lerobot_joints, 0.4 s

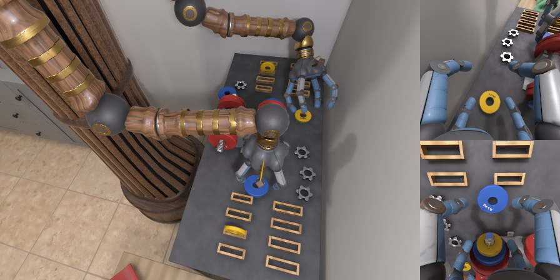R joints 15 8 -24 88 6 -95 -126, 598 -175 883, 0 5 -100, -70 71 4, 135, tips 0 -77 179, 77 0 179, 0 78 179, -78 0 179. L joints -18 21 38 63 37 -78 43, 742 117 897, 30 -68 -66, -45 -71 53, 116, tips 0 68 179, 67 0 179, 0 -68 179, -67 0 179. Torso joints 629. Base. Camera 583 -547 1621, -21 50 -84, 96 26 -9
{"right_j1.pos": 15.2, "right_j2.pos": 8.1, "right_j3.pos": -23.8, "right_j4.pos": 88.0, "right_j5.pos": 6.3, "right_j6.pos": -94.5, "right_j7.pos": -125.7, "right_grip.pos": 69, "right_thumb_x.pos": 0.0, "right_thumb_y.pos": -77.0, "right_thumb_z.pos": 178.8, "right_index_x.pos": 76.5, "right_index_y.pos": 0.1, "right_index_z.pos": 179.1, "right_middle_x.pos": 0.0, "right_middle_y.pos": 78.0, "right_middle_z.pos": 178.7, "right_ring_x.pos": -77.8, "right_ring_y.pos": 0.1, "right_ring_z.pos": 178.7, "left_j1.pos": -17.7, "left_j2.pos": 20.7, "left_j3.pos": 38.0, "left_j4.pos": 63.1, "left_j5.pos": 36.7, "left_j6.pos": -77.6, "left_j7.pos": 42.5, "left_grip.pos": 59, "left_thumb_x.pos": 0.0, "left_thumb_y.pos": 67.9, "left_thumb_z.pos": 179.0, "left_index_x.pos": 67.4, "left_index_y.pos": 0.0, "left_index_z.pos": 178.7, "left_middle_x.pos": -0.1, "left_middle_y.pos": -67.7, "left_middle_z.pos": 179.3, "left_ring_x.pos": -67.4, "left_ring_y.pos": 0.0, "left_ring_z.pos": 179.2, "t1.pos": 628.5, "forward.pos": 0.0, "left.pos": 0.0, "turn_left.pos": 0.0}

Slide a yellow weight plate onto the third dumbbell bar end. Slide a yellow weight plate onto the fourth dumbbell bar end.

{"right_j1.pos": 15.2, "right_j2.pos": 8.2, "right_j3.pos": -23.8, "right_j4.pos": 87.9, "right_j5.pos": 6.3, "right_j6.pos": -94.5, "right_j7.pos": -125.7, "right_grip.pos": 69, "right_thumb_x.pos": 0.0, "right_thumb_y.pos": -77.5, "right_thumb_z.pos": 178.9, "right_index_x.pos": 76.8, "right_index_y.pos": 0.1, "right_index_z.pos": 179.0, "right_middle_x.pos": 0.1, "right_middle_y.pos": 77.6, "right_middle_z.pos": 178.7, "right_ring_x.pos": -77.9, "right_ring_y.pos": 0.4, "right_ring_z.pos": 178.7, "left_j1.pos": -17.8, "left_j2.pos": 20.7, "left_j3.pos": 37.9, "left_j4.pos": 62.9, "left_j5.pos": 36.4, "left_j6.pos": -77.0, "left_j7.pos": 42.4, "left_grip.pos": 59, "left_thumb_x.pos": 0.0, "left_thumb_y.pos": 68.1, "left_thumb_z.pos": 179.0, "left_index_x.pos": 67.7, "left_index_y.pos": 0.0, "left_index_z.pos": 178.8, "left_middle_x.pos": 0.0, "left_middle_y.pos": -67.6, "left_middle_z.pos": 179.4, "left_ring_x.pos": -67.4, "left_ring_y.pos": 0.0, "left_ring_z.pos": 179.2, "t1.pos": 628.5, "forward.pos": 0.0, "left.pos": -0.1, "turn_left.pos": 0.0}
